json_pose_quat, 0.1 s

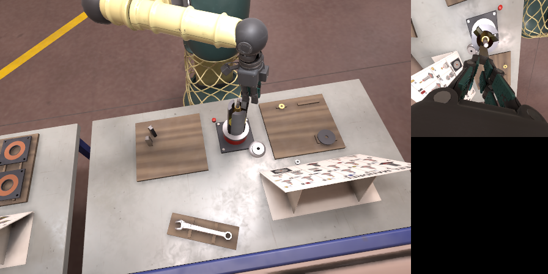R 728 19 318, 6 11 -99, -87 49 0, 13. Base. Camera 1199 -154 993, -46 1 -89, 13 99 -6
{"arm": {"position": [0.728, 0.019, 0.318], "rotation": [0.051, -0.505, 0.861, 0.031], "gripper": 0.013}, "base": [0.000, 0.000, 0.000]}

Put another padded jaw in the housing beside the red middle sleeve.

{"arm": {"position": [0.728, 0.019, 0.316], "gripper": 0.008}}
